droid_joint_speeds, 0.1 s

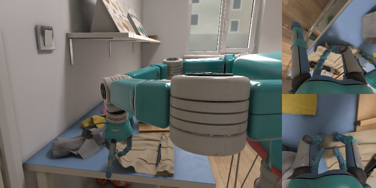R joints 91 25 -79 60 91 -82 -79, 572 -72 13, 1 1 -100, -67 74 0, 35, tips 0 -25 123, 23 0 123, 0 24 123, -24 0 123. L joints 89 47 -78 87 -84 72 54, 541 129 52, 6 -20 -98, 100 -6 7, 0, tips 0 8 122, 84 0 118, 0 -4 120, -75 0 122. Torso joints 297. Base. Camera 405 646 371, 12 -96 -24, -99 -13 0

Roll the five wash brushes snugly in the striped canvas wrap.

[0.00, 0.01, 0.00, 0.02, 0.00, 0.00, 0.02, 0.95, 0.000, 0.041, -0.015, -0.046, 0.000, -0.025, 0.000, -0.046, -0.027, 0.047, 0.000, -0.026, 0.00, 0.01, 0.00, 0.02, 0.00, 0.00, 0.01, 1.00, 0.000, 0.000, 0.000, 0.000, 0.000, 0.000, 0.000, 0.000, 0.000, 0.000, 0.000, 0.000, -0.001, 0.000, 0.000, 0.00]
